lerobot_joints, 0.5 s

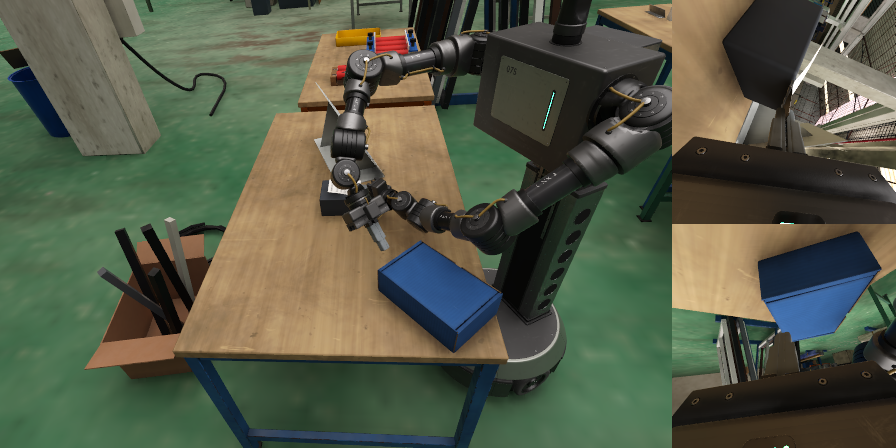R joints 94 8 -122 74 -20 34 70, 569 61 941, -18 66 -73, -97 -26 0, 0. L joints 49 -8 -104 67 18 -6 -25, 470 -303 862, 32 -94 -14, 18 -9 98, 0. Torso joints 756. Base. Camera 899 692 1633, -24 -72 -65, -92 38 -9
{"right_j1.pos": 94.1, "right_j2.pos": 8.0, "right_j3.pos": -121.7, "right_j4.pos": 73.7, "right_j5.pos": -19.7, "right_j6.pos": 34.2, "right_j7.pos": 69.8, "right_grip.pos": 0, "left_j1.pos": 49.3, "left_j2.pos": -8.2, "left_j3.pos": -103.9, "left_j4.pos": 66.6, "left_j5.pos": 18.2, "left_j6.pos": -5.7, "left_j7.pos": -25.4, "left_grip.pos": 0, "t1.pos": 756.4, "forward.pos": 0.0, "left.pos": 0.0, "turn_left.pos": 0.0}

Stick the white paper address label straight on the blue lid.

{"right_j1.pos": 94.1, "right_j2.pos": 8.0, "right_j3.pos": -121.7, "right_j4.pos": 73.6, "right_j5.pos": -19.7, "right_j6.pos": 34.3, "right_j7.pos": 69.8, "right_grip.pos": 0, "left_j1.pos": 52.5, "left_j2.pos": -3.0, "left_j3.pos": -103.1, "left_j4.pos": 81.9, "left_j5.pos": 17.6, "left_j6.pos": -16.5, "left_j7.pos": -26.3, "left_grip.pos": 0, "t1.pos": 756.3, "forward.pos": 0.1, "left.pos": 0.0, "turn_left.pos": 0.0}
